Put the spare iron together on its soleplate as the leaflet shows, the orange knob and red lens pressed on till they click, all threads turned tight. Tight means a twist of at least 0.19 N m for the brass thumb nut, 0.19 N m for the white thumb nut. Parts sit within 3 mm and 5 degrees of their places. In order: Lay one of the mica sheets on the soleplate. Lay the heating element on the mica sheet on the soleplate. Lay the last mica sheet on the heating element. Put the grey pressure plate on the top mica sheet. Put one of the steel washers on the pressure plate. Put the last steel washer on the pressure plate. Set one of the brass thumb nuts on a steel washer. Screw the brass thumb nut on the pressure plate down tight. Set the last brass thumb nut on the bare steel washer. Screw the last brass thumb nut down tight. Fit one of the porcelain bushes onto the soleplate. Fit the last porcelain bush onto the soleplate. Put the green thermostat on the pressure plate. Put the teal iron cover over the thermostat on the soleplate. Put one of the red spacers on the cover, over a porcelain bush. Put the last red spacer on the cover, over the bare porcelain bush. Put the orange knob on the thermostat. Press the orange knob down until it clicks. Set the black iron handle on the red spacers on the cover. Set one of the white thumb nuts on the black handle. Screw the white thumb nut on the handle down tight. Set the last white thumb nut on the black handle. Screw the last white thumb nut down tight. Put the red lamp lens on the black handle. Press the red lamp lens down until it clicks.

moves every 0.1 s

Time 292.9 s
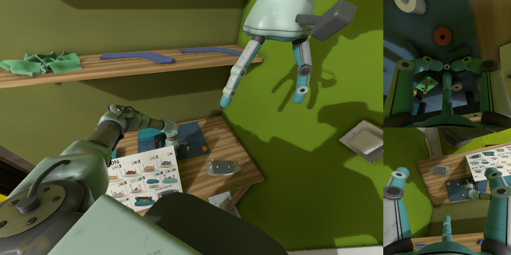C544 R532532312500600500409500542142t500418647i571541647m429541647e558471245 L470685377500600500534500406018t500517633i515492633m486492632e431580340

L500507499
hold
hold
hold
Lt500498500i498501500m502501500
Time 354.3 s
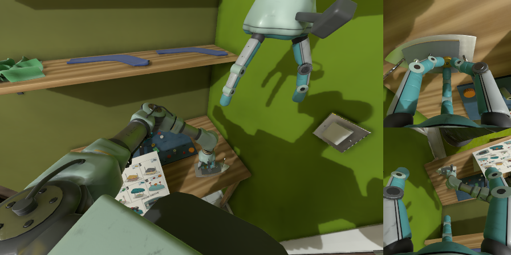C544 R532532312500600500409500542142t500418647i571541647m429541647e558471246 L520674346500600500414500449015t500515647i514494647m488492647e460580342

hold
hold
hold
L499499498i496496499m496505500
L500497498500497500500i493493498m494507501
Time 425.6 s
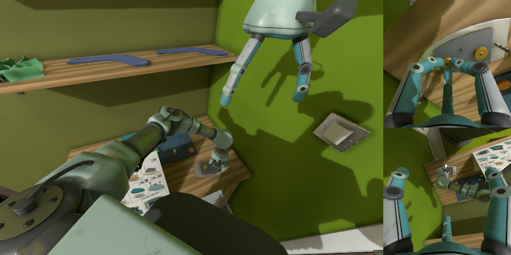C544 R532532312500600500409500542142t500418647i571541647m429541647e557471246 L538674348500600500402500478014t500515646i513492647m486494646e477581339

L500502498500575500500m502493503
L500503498500571500500i500501500m502491503
L500503497500551500500m501492502
L500502498500527500500m500498499
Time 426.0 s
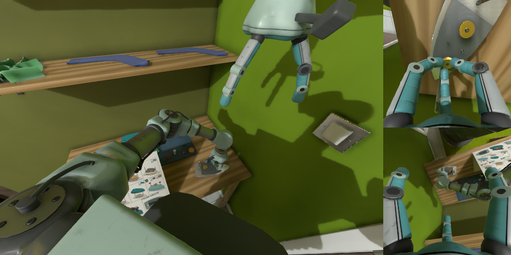C544 R532532312500600500409500542142t500418647i571541647m429541647e557471246 L538674348500600500414500550017t500515646i513492647m487486649e476584338

Lt500500501m500505496
Lt500501501m498508496
Lm498510495
Lt500501501i500502499m499510496
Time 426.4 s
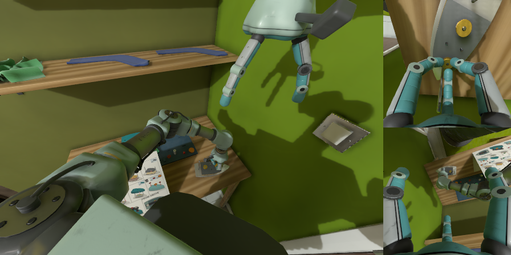C544 R532532312500600500409500542142t500418647i571541647m429541647e557471246 L538674348500600500416500554015t500516647i513492647m485496644e476584338

L500499499m501503500
L500497499500495500500m504496503
L500497499500475500500i500499500m509491503
L500499499500451500500t500499499m503493503e504490502
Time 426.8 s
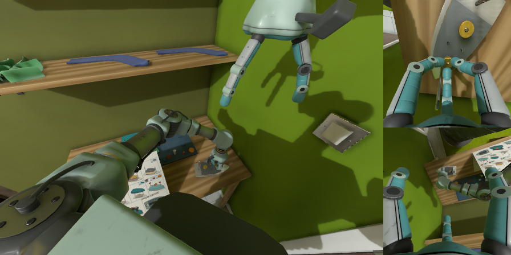C544 R532532312500600500409500542142t500418647i571541647m429541647e557471246 L538673348500600500409500540014t500516648i513493646m490492647e476583338

L500500499500433500500m500496502
L500500498500427500500i500499501m495498501
L499501499500425500500m491501501
L499501499500429500500m488505499
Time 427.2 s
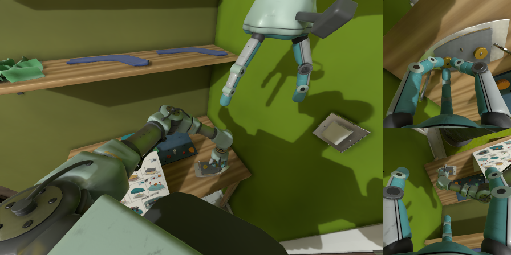C544 R532532312500600500409500542142t500418647i571541647m429541647e557471246 L538673348500600500410500457016t500515647i513492647m485491648e477580339

L499504499500450500500m496504499
L500505499500478500500m502501499
L500505499500517500500m505499500
L500503499500547500500m504499500e500505498
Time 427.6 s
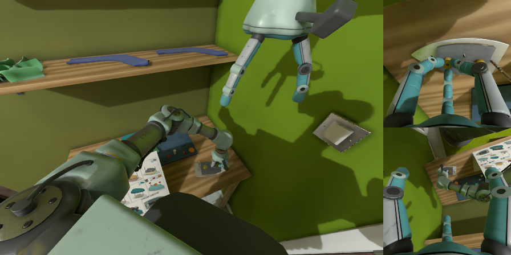C544 R532532312500600500409500542142t500418647i571541647m429541647e557471246 L538674348500600500420500441016t500515647i513492647m484493647e478580339

L500503499501567500500t500501500i501500500m505499500
L500503499501574500500m507498500
L500503498500576500500i502502500m509498499
L500502498500572500500m509498499
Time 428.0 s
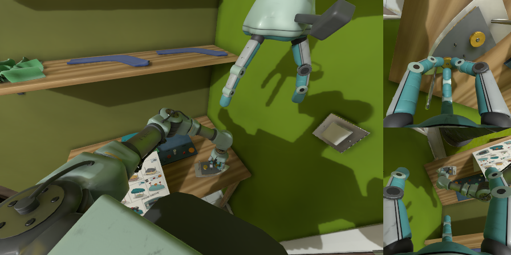C544 R532532312500600500409500542142t500418647i571541647m429541647e558471246 L538675348500600500402500522015t500516647i515493647m488492647e477583339

L500500497500552500500t500500501m508498498
L499498497500524500500t500499501i499499499m506499497
L499497497500485501500e503493502
L499498498500454501500t500498499i499499500m493503500
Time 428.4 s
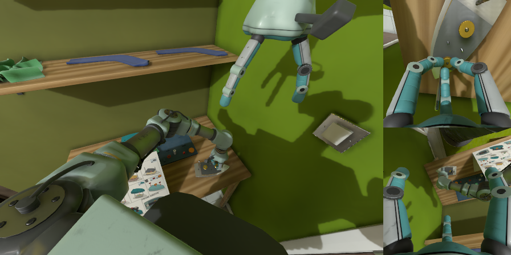C544 R532532312500600500409500542142t500418647i571541647m429541647e557471245 L538674347500600500408500540014t500515647i514493646m491489646e476583338

L500499498500434500500t500499498m489506500
L499500499500427500500t500500499m489507500
L500500499500425500500m498501500e506489501
L500501500500429500500m504497500
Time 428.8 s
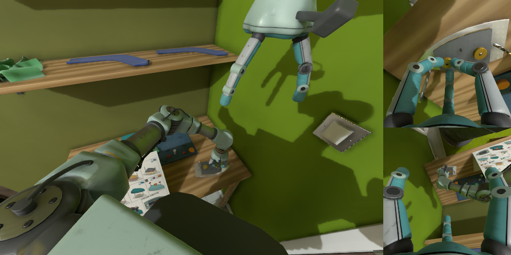C544 R532532312500600500409500542142t500418647i571541647m429541647e557471245 L538673348500600500410500457017t500515646i514492647m482495646e477580339

L500503499500449500500m506497500
L500506499500478500500m504498500
L500505499500517500500
L500504499500548500500
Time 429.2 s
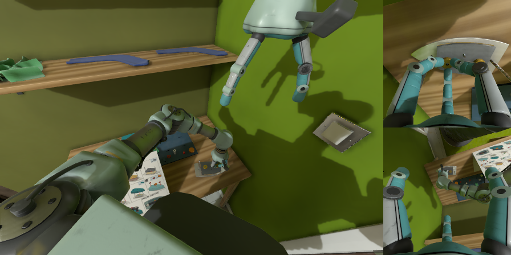C544 R532532312500600500409500542142t500418647i571541647m429541647e557471246 L538674348500600500420500441015t500515646i514493646m486494646e478579339

L500503498500567500500i499499500m502497501
L500503498500574500500t500501501m503496502e497508498
L500503498500576500500m503494502
L500503498500572500500t500501501i498499500m503493502
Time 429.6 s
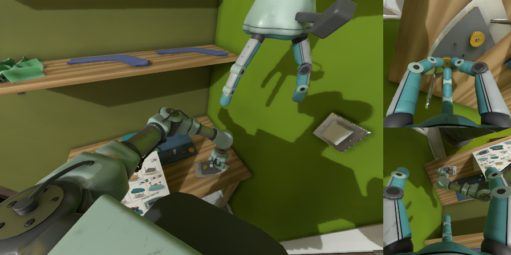C544 R532532312500600500409500542142t500418647i571541647m429541647e558471246 L538674348500600500402500522014t500516647i513492647m488493647e477582339

L500501497500552500500m502492502
L500499497500524500500i499501500m500491501
L500499497499485500500m498493500
L500498498500454500500t500499499i501501500m496499498e505491502
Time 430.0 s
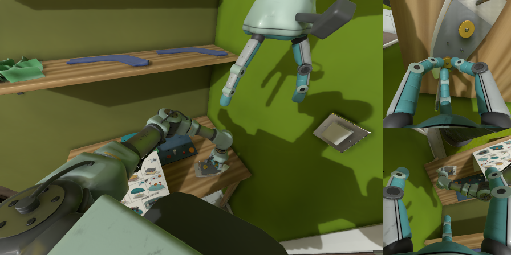C544 R532532312500600500409500542142t500418647i571541647m429541647e557471245 L538674348500600500408500540017t500516647i512492647m488486647e476583338

L500499498500434500500m494505498
L500499499500427500500m498506499
L499500499500425500500m501504500
L500500499500429500500
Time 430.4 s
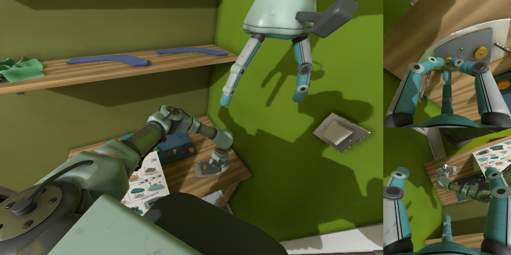C544 R532532312500600500409500542142t500418647i571541647m429541647e557471246 L538673348500600500410500457016t500515646i513493647m485491646e477580339

L499504499500450500500
L500506499500478500500
L499506499500517500500e503502499
L500504499500547500500
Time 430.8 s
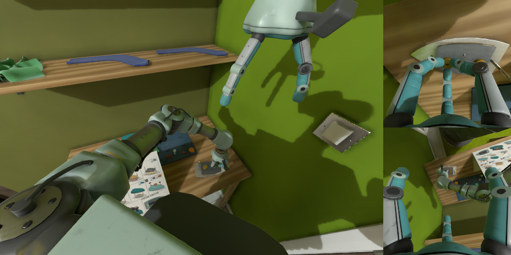C544 R532532312500600500409500542142t500418647i571541647m429541647e557471246 L538674348500600500420500441015t500515646i513492647m486493646e478579339

L500503498500567500500m501500501
L500503498500574500500t500500501m501499502
L500503498500576500500i501499501m502497503
L499503498500572501500m502495502
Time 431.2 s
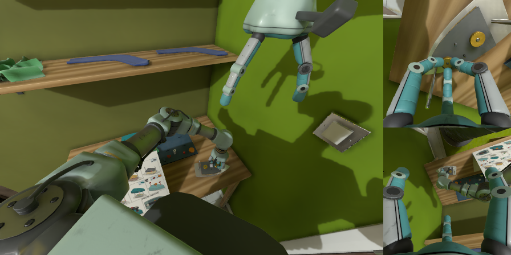C544 R532532312500600500409500542142t500418647i571541647m429541647e558471246 L538674348501600500402501521014t500516647i514492647m488494647e477582339

L499501498500552501500m501494502
L499499497500524501500t500499499m500493501
L500499497500485500500e502494501
L500499497500454500500t500500499i499501499m497502497
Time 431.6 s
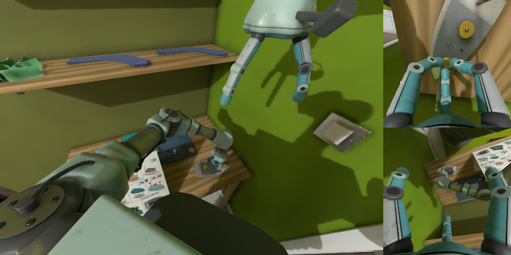C544 R532532312500600500409500542142t500418647i571541647m429541647e557471245 L538674348500600500408500540016t500515646i514492647m488488648e476583338

L500499499500434500500t500501500m497505497
L500500499500427500500m498504498
L500500499500425500500m500501501e506490501
L500500499500429500500
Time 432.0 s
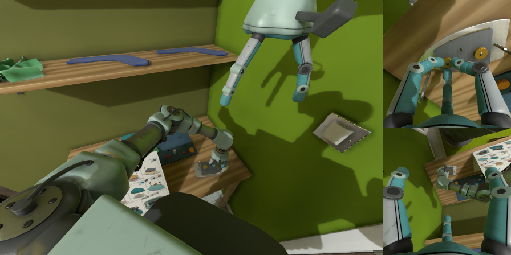C544 R532532312500600500409500542142t500418647i571541647m429541647e557471246 L538673348500600500410500457015t500515647i513492646m486493646e478580339

L499503499500450500500
L499506499500478500500m501500500
L500506499500517500500
L500504498500547500500m500499500
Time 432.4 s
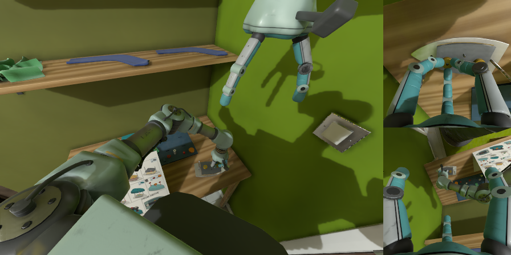C544 R532532312500600500409500542142t500418647i571541647m429541647e557471246 L538674348500600500420500441014t500516647i513493646m486494646e479579339

L500504498500567500500i501499501m501497501
L500504498500574500500m501495501e497508498
L500504498500576500500i502499501m502493502e498507498
L500503498500573500500t500499500m502491502
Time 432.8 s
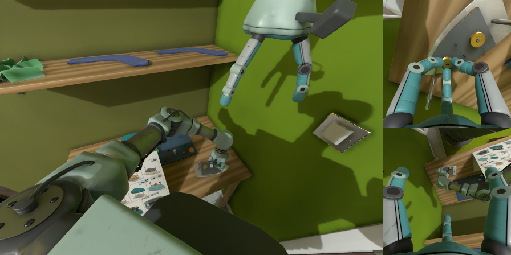C544 R532532312500600500409500542142t500418647i571541647m429541647e558471246 L538675348500600500402500521016t500516647i513492647m487490647e477582339

L500500498500552500500i502500501m501493502
L499497498500524500500m500499501
L500497499500484500500
L500498498500454500500t500501500i499501499m500510496
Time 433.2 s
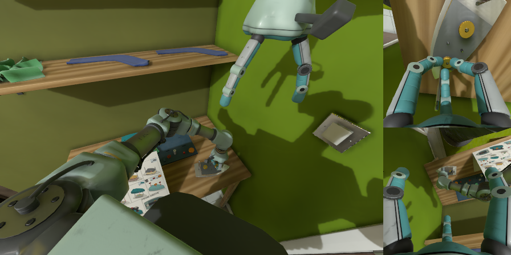C544 R532532312500600500409500542142t500418647i571541647m429541647e557471245 L538674348500600500408500540017t500515647i515492648m487488649e476583338

L500499499500434500500t500501500m500511495
L500500498500427500500m500505498e505491501
L500500499500425500500i499500500m500498501
L500501499500429500500
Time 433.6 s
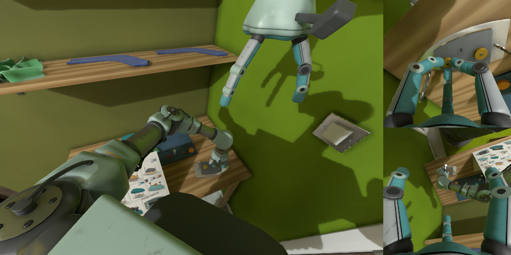C544 R532532312500600500409500542142t500418647i571541647m429541647e557471246 L538674348500600500410500457015t500516647i514492647m487494646e477580339

L499503499500450500500
L499506499500478500500m500499500
L499506499500517500500e502503499
L499505499500547500500m498499501e500505499
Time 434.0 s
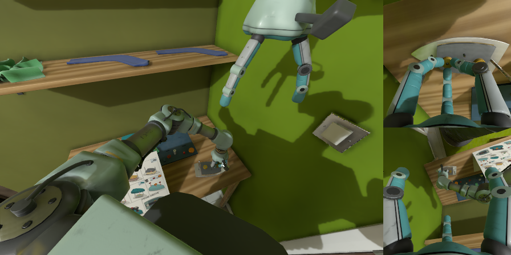C544 R532532312500600500409500542142t500418647i571541647m429541647e557471246 L538674348500600501420500440014t500516647i513492647m488494645e478579339

L500504498500567500500m496497503
L500504498500575500500m495494505
L500504497500577501500m495492505
L500505497500573501500m494490505
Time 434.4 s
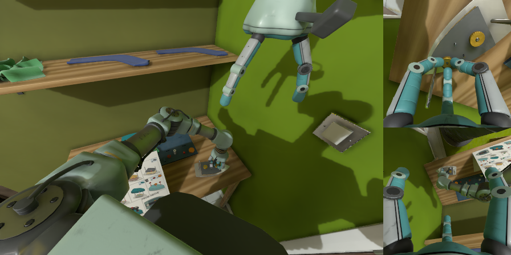C544 R532532312500600500409500542142t500418647i571541647m429541647e558471246 L538674348500600501402500522013t500516647i513492647m488495646e477582339

L500505497500552501500m492487506
Lm491485506
L500505497499509500500m489484506
Lm486483506
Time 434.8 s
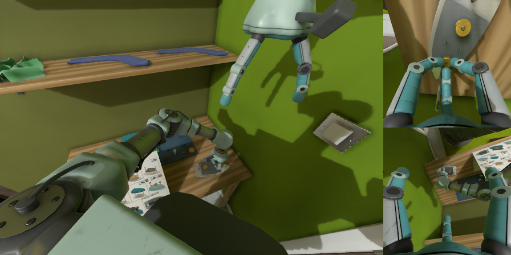C544 R532532312500600500409500542142t500418647i571541647m429541647e558471246 L538674348501600500415500553017t500516647i513492647m486488649e476583339

Lm483484505
L501502498m495499499
L500499498m502505497
L500496498500497500500t500499501i501499501
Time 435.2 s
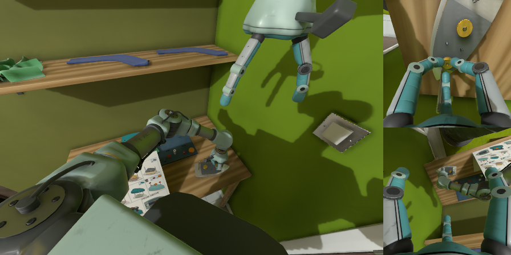C544 R532532312500600500409500542142t500418647i571541647m429541647e557471246 L538674348500600500415500553023t500516647i513493647m477484649e476584338

L500496499500476500500m501503499
L500497499500452500500t500498500e505489502
L500499499500433500500t500500499
L500500499500427500500i500500499
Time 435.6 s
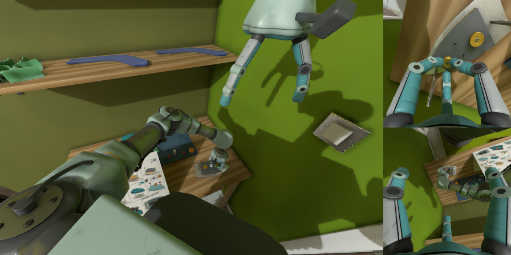C544 R532532312500600500409500542142t500418647i571541647m429541647e557471245 L538673347500600500400500500022t500515647i514492647m478486649e477581339

L500500499500425500500t500501500
L499501499500429501500
L500503499500450500500
L500506499500478500500
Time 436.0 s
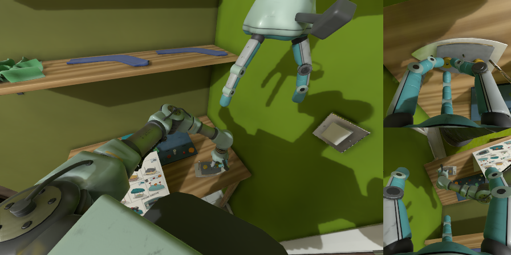C544 R532532312500600500409500542142t500418647i571541647m429541647e557471245 L538674348500600500427500432022t500515647i514492646m478486649e478579339

L500505499500517500500
L500504499500548500500e500504499
L499502499500567500500
L499502500501573500500
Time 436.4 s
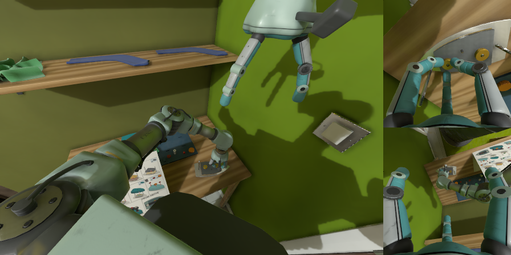C544 R532532312500600500409500542142t500418647i571541647m429541647e557471246 L538674347500600500402500478022t500515647i514492646m478486649e478580339

L499501500501575500500
L500501500500571500500t500500499
L500498500500551500500
L500496499500522500500
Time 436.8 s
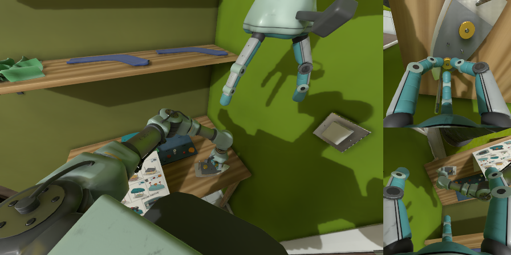C544 R532532312500600500409500542142t500418647i571541647m429541647e557471246 L538674348500600500414500551022t500515646i514492646m478486649e477583338

L501496499501483500500
L500497499500452500500t500500501e504490502
L500499498500433500500
L500500499500427500500
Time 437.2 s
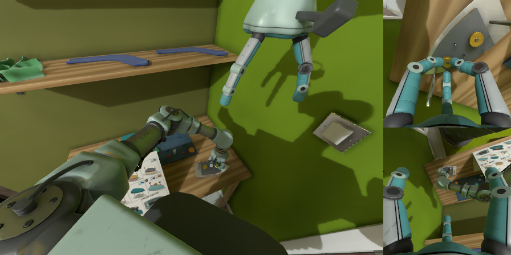C544 R532532312500600500409500542142t500418647i571541647m429541647e557471245 L538673348500600500400500500022t500516647i514492646m478486649e477581339

L500501499500426500500
L500501499500429500500
L499503499500450500500
L500505499500478500500
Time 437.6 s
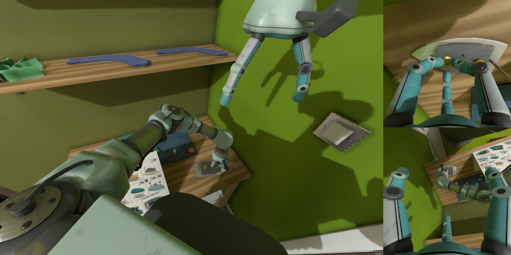C544 R532532312500600500409500542142t500418647i571541647m429541647e557471245 L538674348500600500427500432022t500515647i514492646m478486649e478579339

L499506499500517500500e502503498
L500504499500547500500e500504498
L500502499501567500500
L500502499501573500500i500501501
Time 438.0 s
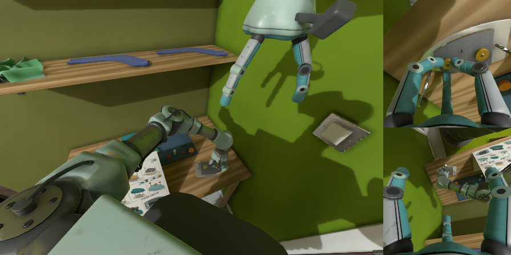C544 R532532312500600500409500542142t500418647i571541647m429541647e557471246 L538675348500600500402500479022t500516647i514492646m478486649e478580339

L499501499500575500500t500500499
L500501500500571500500t500499499
L500498500500550500500
L500496499500522500500t500499500i499500499
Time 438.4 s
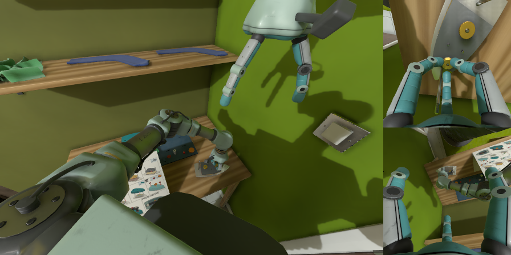C544 R532532312500600500409500542142t500418647i571541647m429541647e558471246 L538674348500600500414500551022t500515646i514492647m478486649e477583338

L500496499500483500500t500499501e502491502
L500497499500453500500t500500501
L500499499501433500500
L500500499500427500500
